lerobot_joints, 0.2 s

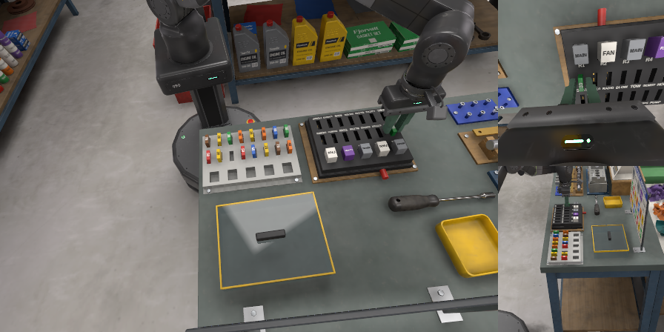R joints -47 65 41 0 74 54, 588 468 55, 0 0 -100, -12 -99 0, 19. Torso joints 471. Base. Camera 926 81 588, -52 3 -86, 21 97 -9
{"j1.pos": -46.8, "j2.pos": 64.6, "j3.pos": 41.5, "j4.pos": 0.0, "j5.pos": 73.7, "j6.pos": 53.7, "grip.pos": 17, "t1.pos": 471.3, "forward.pos": 0.0, "left.pos": 0.0, "turn_left.pos": 0.0}

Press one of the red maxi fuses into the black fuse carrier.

{"j1.pos": -46.3, "j2.pos": 62.4, "j3.pos": 43.1, "j4.pos": 0.0, "j5.pos": 74.2, "j6.pos": 53.2, "grip.pos": 17, "t1.pos": 471.4, "forward.pos": 0.0, "left.pos": 0.0, "turn_left.pos": 0.0}
